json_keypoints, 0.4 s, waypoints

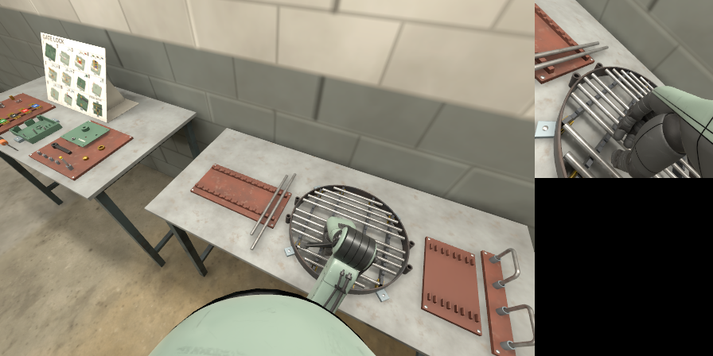R 411 -214 89, -5 1 -100, 94 -34 -6, 13, tips 19 41 148, 30 73 150, 8 72 150, -14 51 72. Head -3 49. Camera 108 -5 774, 66 -4 -75, -6 -100 0
{"arm": {"points": [417.5, -215.5, 209.1, 395.5, -208.0, 90.2, 426.5, -219.4, 88.4], "thumb": [19.5, 40.6, 148.0], "index": [30.5, 73.2, 149.9], "middle": [7.9, 72.5, 149.6], "ring": [-14.2, 50.6, 72.4]}, "head": [-0.056, 0.849]}

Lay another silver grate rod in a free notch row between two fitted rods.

{"arm": {"points": [494.4, -157.4, 214.9, 467.3, -162.1, 96.8, 501.2, -158.6, 93.9], "thumb": [19.4, 39.4, 149.0], "index": [30.5, 73.1, 149.2], "middle": [7.9, 72.9, 149.6], "ring": [-13.7, 48.9, 78.9]}}
